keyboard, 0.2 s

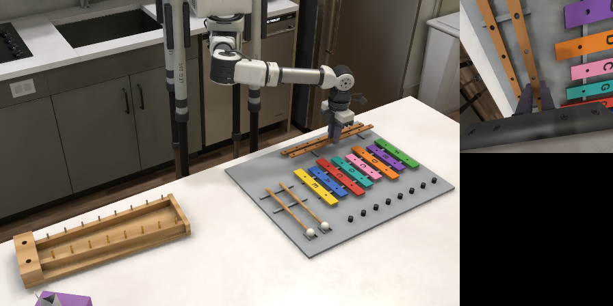R 343 993 1451, -1 100 -2, 51 -1 -86, 15. Base. Camera 1041, 0 59 81, 100 0 0

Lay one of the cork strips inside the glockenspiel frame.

> r10 x6
